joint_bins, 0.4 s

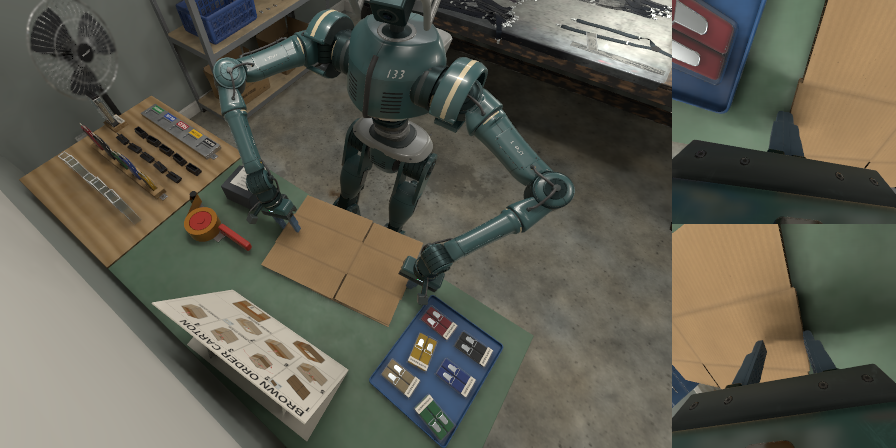R joints 93 24 -127 86 -65 42 36, 471 -73 892, -6 32 -94, 16 -93 -33, 52. L joints 51 71 -75 101 -100 65 39, 402 349 874, 3 -16 -99, 18 -97 16, 0. Torso joints 482. Base. Camera 816 417 1830, -40 -34 -85, -60 80 -3

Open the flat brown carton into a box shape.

128 126 128 127 128 128 130 116 128 128 128 127 128 128 128 0 128 128 128 128
